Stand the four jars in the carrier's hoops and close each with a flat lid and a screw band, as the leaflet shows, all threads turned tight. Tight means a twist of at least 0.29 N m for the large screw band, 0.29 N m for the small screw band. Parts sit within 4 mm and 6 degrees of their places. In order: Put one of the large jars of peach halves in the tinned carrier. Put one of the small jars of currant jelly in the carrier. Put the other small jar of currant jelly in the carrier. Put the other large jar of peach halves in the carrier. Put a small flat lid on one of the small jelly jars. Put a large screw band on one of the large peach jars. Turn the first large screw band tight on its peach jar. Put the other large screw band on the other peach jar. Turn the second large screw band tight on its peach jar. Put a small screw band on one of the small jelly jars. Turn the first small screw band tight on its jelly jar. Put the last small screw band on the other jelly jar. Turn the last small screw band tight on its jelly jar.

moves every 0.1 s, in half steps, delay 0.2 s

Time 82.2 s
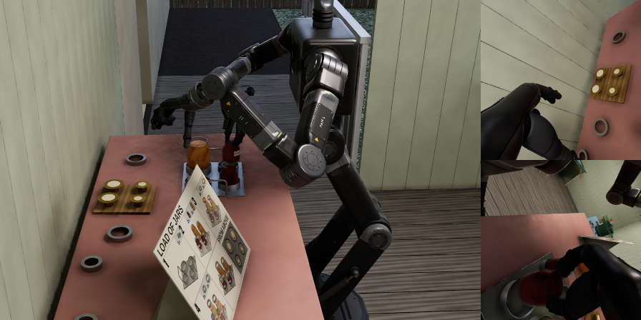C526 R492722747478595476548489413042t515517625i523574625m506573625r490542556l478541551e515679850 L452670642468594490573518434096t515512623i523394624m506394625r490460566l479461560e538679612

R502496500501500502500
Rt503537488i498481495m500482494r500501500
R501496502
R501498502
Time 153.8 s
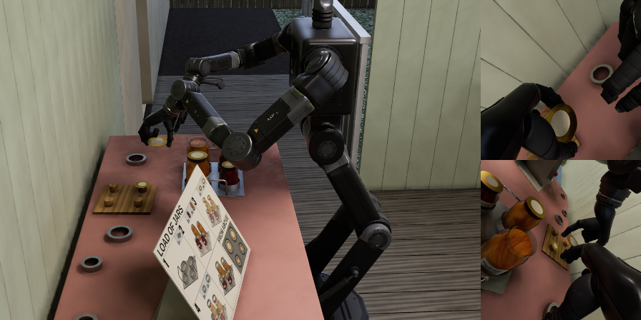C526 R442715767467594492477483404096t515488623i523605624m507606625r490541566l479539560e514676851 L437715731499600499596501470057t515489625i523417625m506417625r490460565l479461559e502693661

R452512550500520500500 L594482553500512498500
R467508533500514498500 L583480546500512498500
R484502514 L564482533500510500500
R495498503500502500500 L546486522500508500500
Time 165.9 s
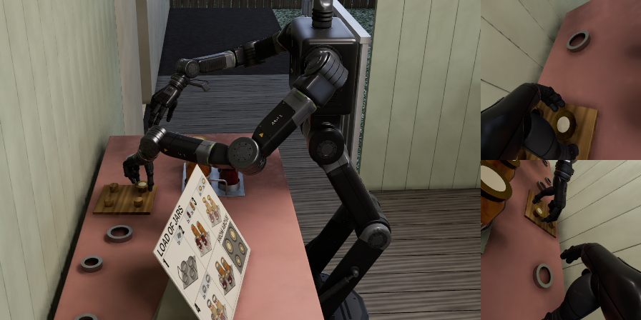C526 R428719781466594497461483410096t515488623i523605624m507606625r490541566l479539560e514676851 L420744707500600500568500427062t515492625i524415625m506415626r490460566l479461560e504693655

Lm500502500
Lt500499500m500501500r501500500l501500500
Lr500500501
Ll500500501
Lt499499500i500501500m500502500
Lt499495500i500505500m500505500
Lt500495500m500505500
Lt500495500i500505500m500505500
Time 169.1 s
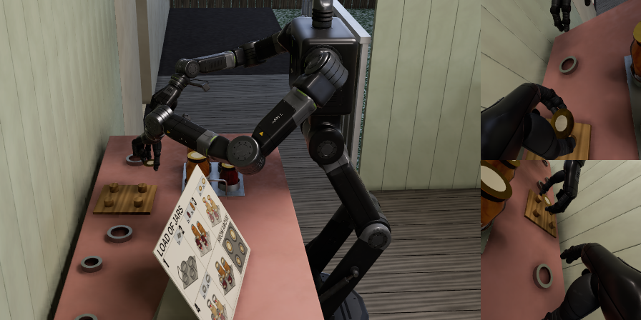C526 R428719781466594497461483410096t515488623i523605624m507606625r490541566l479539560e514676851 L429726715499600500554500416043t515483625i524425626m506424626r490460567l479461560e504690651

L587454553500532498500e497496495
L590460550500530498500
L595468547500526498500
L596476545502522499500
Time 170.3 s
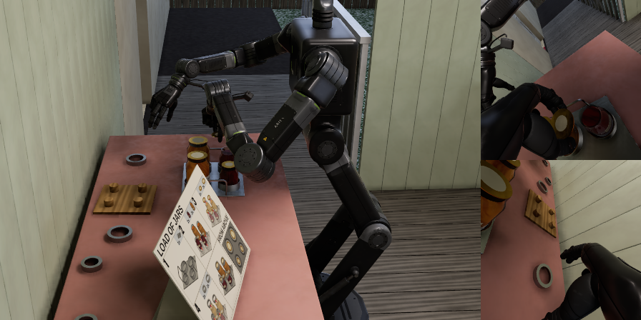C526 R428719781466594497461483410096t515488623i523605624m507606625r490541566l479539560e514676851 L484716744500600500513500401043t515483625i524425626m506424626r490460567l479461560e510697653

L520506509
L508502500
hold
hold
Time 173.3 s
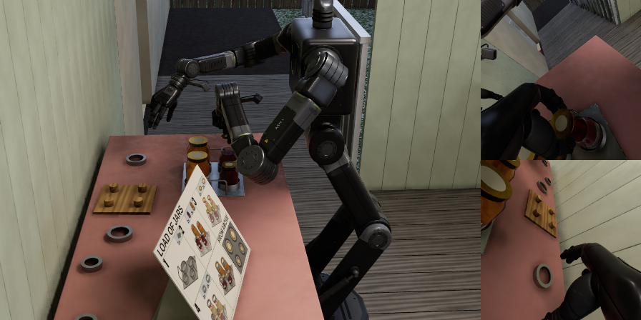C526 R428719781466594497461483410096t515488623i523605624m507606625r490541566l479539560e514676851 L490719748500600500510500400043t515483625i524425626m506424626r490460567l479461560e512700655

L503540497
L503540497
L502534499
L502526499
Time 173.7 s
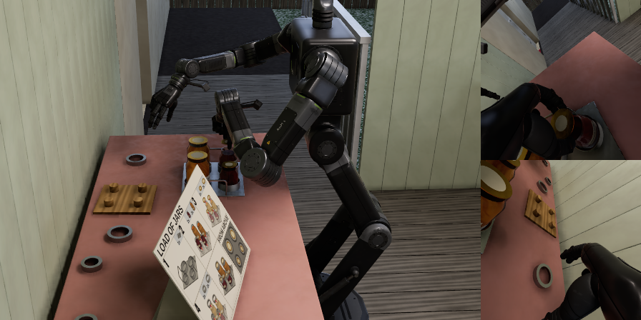C526 R428719781466594497461483410096t515488623i523605624m507606625r490541566l479539560e514676851 L490726747500600500510500400043t515483625i524425626m506424626r490460567l479461560e515702654

L502518499
L501514496
L501510496t500498500
hold
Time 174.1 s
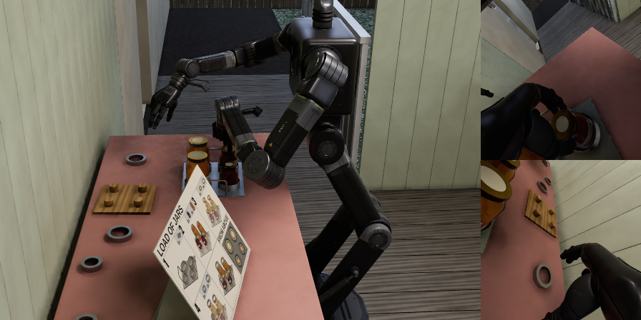C526 R428719781466594497461483410096t515488623i523605624m507606625r490541566l479539560e514676851 L491731748500600500510500400046t515484625i524424626m506423626r490460567l479461560e517703654

Lt500497500
Lm500502499
Lm500503499
Lt500497499
Lt500496499
hold
Li500502499m500503499
L502498499m500504499
Lt501496500
Lt500497500m500501500r500500499l500500499
Li500501500r500500498
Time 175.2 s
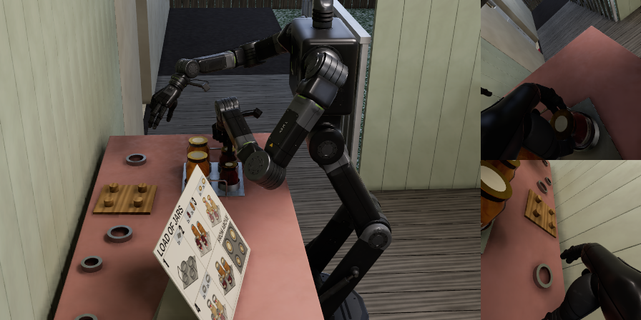C526 R428719781466594497461483410096t515488623i523605624m507606625r490541566l479539560e514676851 L491731748500600500510500400045t515484624i524424625m506423625r490460566l479461559e517704654

Lt500497500l500500498
Lr500500498
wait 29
Lt500498500i500501500m500501500
L500498498500498500500t500499500i500501500m500501500
Lt500501500i500499500m500499500
L502494499500498500500t500502500i500498500m500498500
L502478499t500502500i500497500m500497500
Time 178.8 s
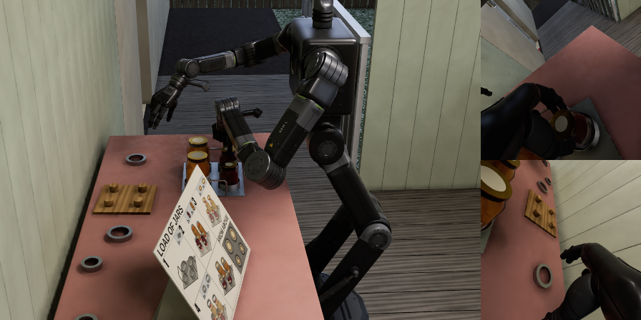C526 R428719781466594497461483410096t515488623i523605624m507606625r490541566l479539560e514676851 L490731748500600500510500401046t515484624i524424625m506423625r490460564l479461558e517704654

L500458498502498500500t500503500i500497500m500497500
L489444493508494502500t500505500i500494500m500495500r500500501l500500501
L477442486511490505500
L461444476516482510500r500500502l500500502
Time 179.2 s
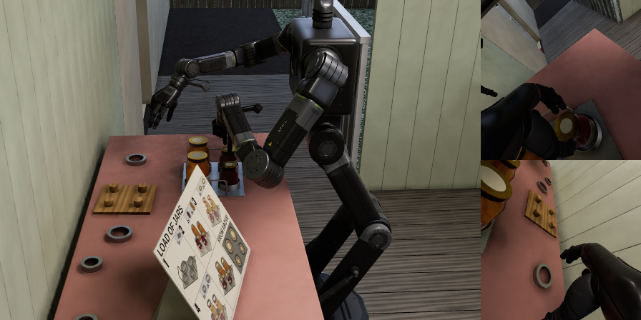C526 R428719781466594497461483410096t515488623i523605624m507606625r490541566l479539560e514676851 L490726748499600501512501401052t515487624i524420625m506419625r490460564l479461558e516703654

L448446468517476515500
L438452459517472515500
L437462457515470514500
L434470450513466514500
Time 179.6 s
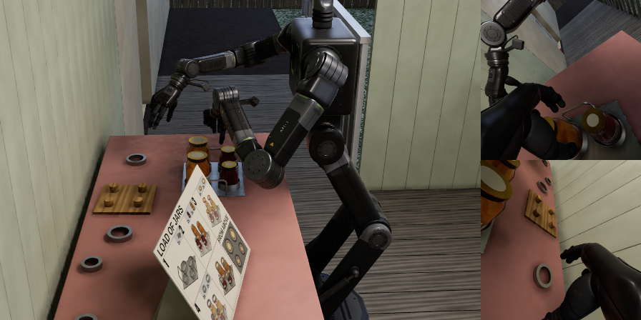C526 R428719781466594497461483410096t515488623i523605624m507606625r490541566l479539560e514676851 L481715743491599511525513404059t515490624i524416625m506416625r490460566l478461559e516701649

L435476446511464513500
L437482440509464513500e528506478
L440488437508464510500e529508483
L440492435508464510500
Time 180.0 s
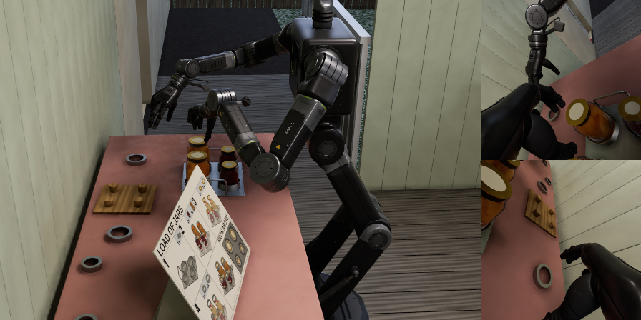C526 R428719781466594497461483410096t515488623i523605624m507606625r490541566l479539560e514676851 L466709733479596516545524414059t515490624i524416625m506416625r490460566l478461560e520700643

L441498431506462508500
L444504428504462507500
L447506425505462505500
L448510423505462505500
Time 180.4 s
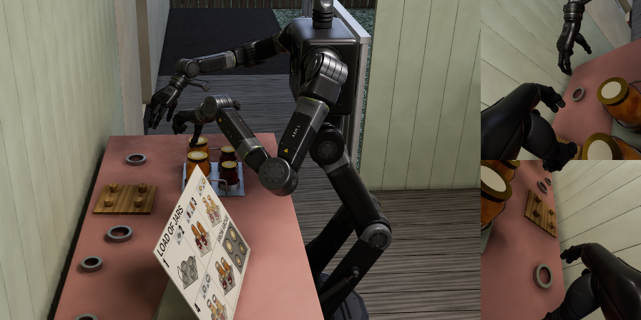C526 R428719781466594497461483410096t515488623i523605624m507606625r490541566l479539560e514676851 L453708720469594514564531430059t515490624i524416625m506416625r490460566l478461560e526701639

L450514421505462503500
L452516420506462501500
L456520421504462499500
L456524421504462499500
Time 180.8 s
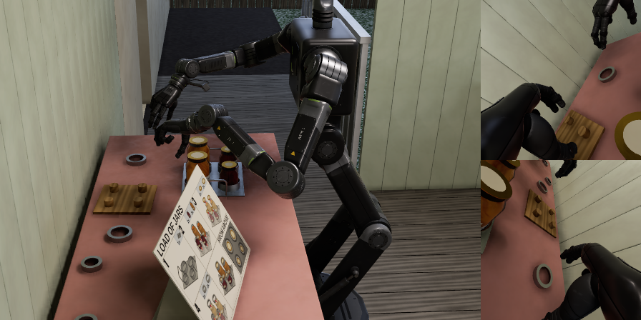C526 R428719781466594497461483410096t515488623i523605624m507606625r490541566l479539560e514676851 L442711703464593509580535451059t515490624i524416625m506416625r490460566l478461560e531703637

L457526419504462499500
L459528419505462497500
L463530420504462493500
L463532420504462491500
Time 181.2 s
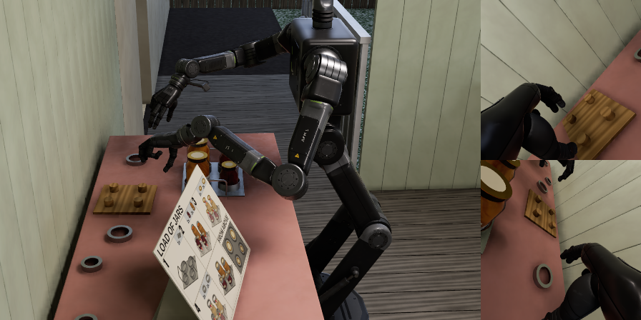C526 R428719781466594497461483410096t515488623i523605624m507606625r490541566l479539560e514676851 L433716687464593502590536475059t515490624i524416625m506416625r490460566l478461560e534705638

L463532420504462491500
L464534423505464489500
L465536427505464487500
L465534429506466485500
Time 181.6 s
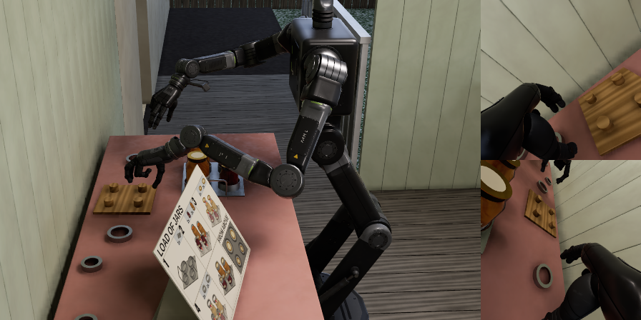C526 R428719781466594497461483410096t515488623i523605624m507606625r490541566l479539560e514676851 L425723670470595497596530501059t515490624i524416625m506416625r490460566l478461560e533706642

L468534432506468483500
L468532432506468483500
L469532436507468481500
L469528443505472481500
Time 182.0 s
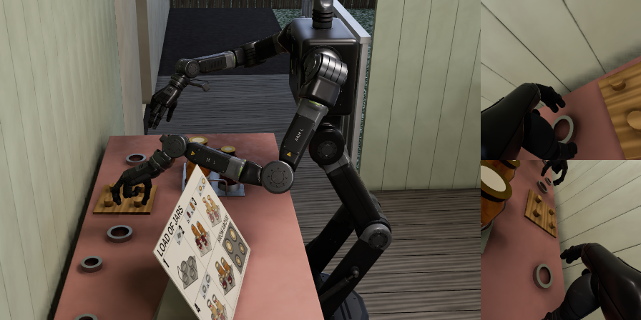C526 R428719781466594497461483410096t515488623i523605624m507606625r490541566l479539560e514676851 L418731655483598496595518526059t515490624i524416625m506416625r490460566l478461560e526705645

L473522452506476483500
L482516466505482487500
L489508477502488490500
L495502488
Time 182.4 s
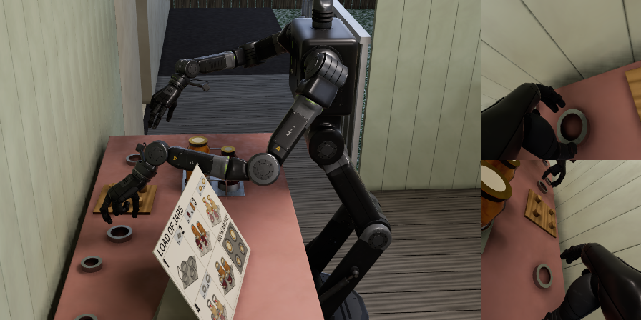C526 R428719781466594497461483410096t515488623i523605624m507606625r490541566l479539560e514676851 L412738644497600500589502545059t515490624i524416625m506416625r490460566l478461560e513699649

L499498496500498498500
hold
hold
hold
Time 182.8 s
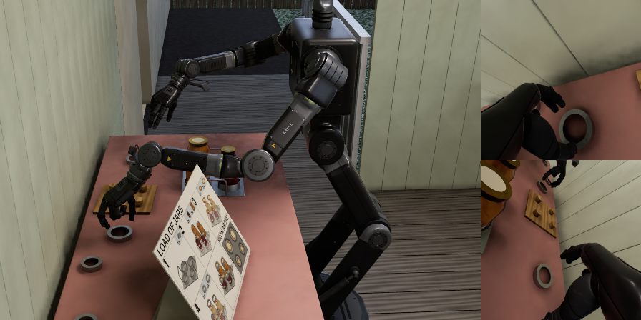C526 R428719781466594497461483410096t515488623i523605624m507606625r490541566l479539560e514676851 L411738642500600500588500547059t515490624i524416625m506416625r490460566l478461560e511697650

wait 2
L500516498t500501500i499499500m500499500
L499534498t500507500i499493500m500493500
L500540498t500512500i500488500m500488500
L500534498t501513500i500488500m500488500
L502528500
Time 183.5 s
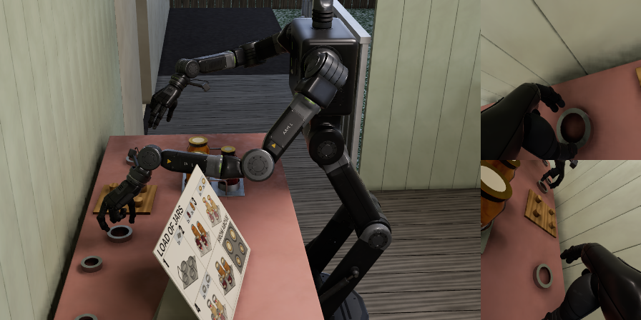C526 R428719781466594497461483410096t515488623i523605624m507606625r490541566l479539560e514676851 L411742642500600500588500547063t514492625i524414625m506414625r490460566l478461560e511698651

L502520500
hold
hold
L502498500
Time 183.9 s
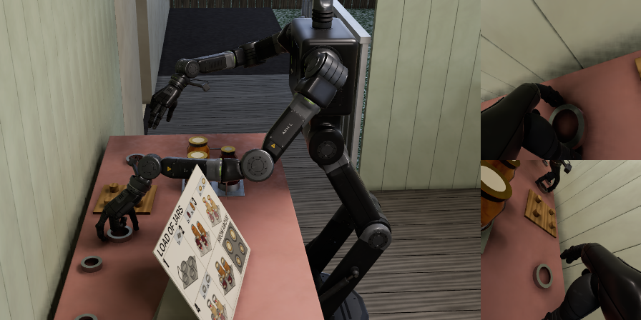C526 R428719781466594497461483410096t515488623i523605624m507606625r490541566l479539560e514676851 L410748642500600500588500547088t515505625i524402625m506402625r490460566l478461560e511698652

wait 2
Rt500504502i500496502m500495500 Lt500499500i500503500m500502500
Lt500493500i500508500m500507500
Lt500488500i500513500m500512500
Rm500499500 Lt499489500i500513500m500512500
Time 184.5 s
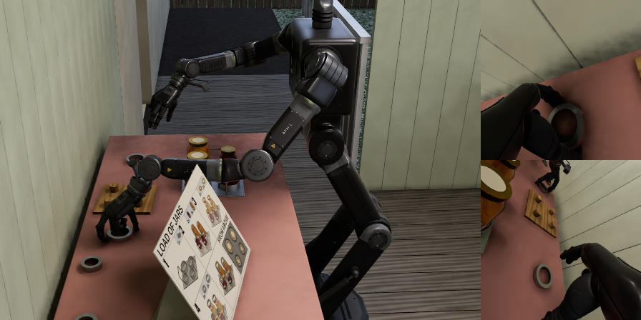C526 R428719781466594497461483410096t515489623i523604625m506603625r490541566l479539560e514676851 L410749642500600500588500547086t515504625i524404625m506403625r490460566l478461560e511698652

Lt499490500i500506500m500506500
Lt500497500i500502500m500501500
Lt502479499i499509500m500508499r500499498l500500498
Lt503463495i499518499m500517497r500500497l501500497
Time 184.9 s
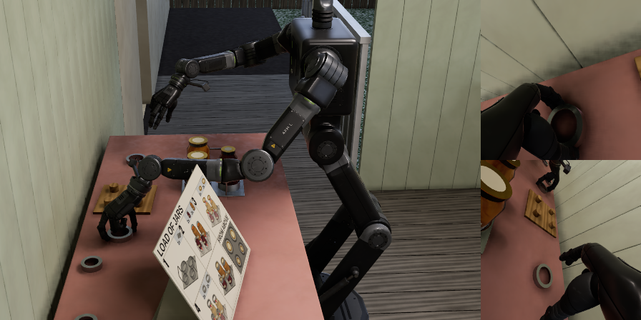C526 R428719781466594497461483410094t515492624i523601626m506601625r490541566l479539560e514676851 L410749642500600500588500547068t515496624i524414625m506413626r490460566l478461560e511698652

R502498499 Lt503455491i498523497m499521495r500500497
R508506485496506499500 L502488499t503457491r500500497l501499497
R515516467492512500500 L502476500t503456490i498525497m500523495r500500497
R525526444488520497500 L505464505500502500500r500500497l500500498
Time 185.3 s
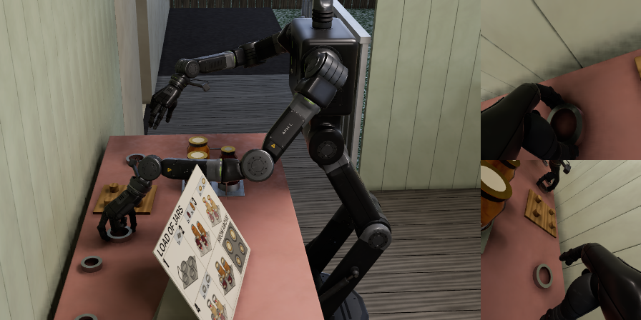C526 R429720780466594497459482410094t515492624i523601626m506601625r490541566l479539560e514677851 L411748642500600500588500547065t515494625i524414625m506414625r490460563l479461556e511698652

R533532426483526494500 L512458511500506500500r500500497l500500498
R539530419480528491500 L525454525500514500500
R540520424479528486500 L539452541500520500500t503460492i498522497m499520495r500499497l500499498
R540506440481526479500 L550444556500526500500t503463493i498520497m499519496l500499498e537514476
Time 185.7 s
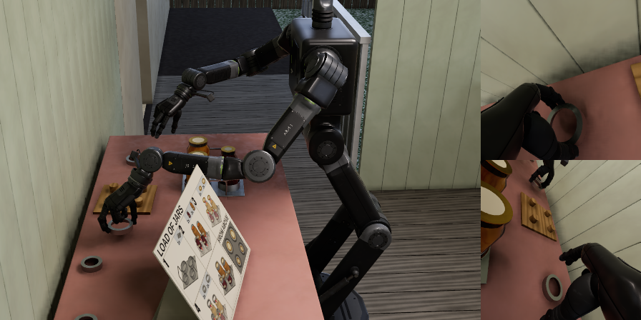C526 R434726768469595493447476419094t515492624i523601626m506601625r490541566l479539560e515683848 L412742644500600500589500545064t515494625i525415625m507414625r490460559l479460554e512699651

R540494459480522472500 L558436564500528500500t503465495i498519498m499518497
R533484477481518470500 L563434568500528500500t502466495i498518498m500517497r499499499l500499499
R529480493479512468500 L563436570500526498500t502467495m500516497l500499499
R524480504477510467500 L560436571500524498500t502468495i498517498m500515497r500499499
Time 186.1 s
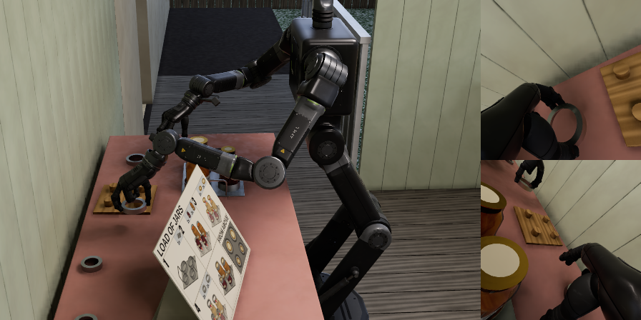C526 R442727756482597483430476433094t515492624i523601626m506601625r490541566l479539560e518693841 L422730655499600499596501528065t516494625i524415625m506414625r490459557l478459552e519702647

R522480510477508467500 L559438575500520498500t502463494i498520498m500518497r500498499
R522484512477508469500 L561440577500518498500t502461493m500519496
R520488511475506469500 L560444579502516499500
R517496513473506470500 L557448585502512499500
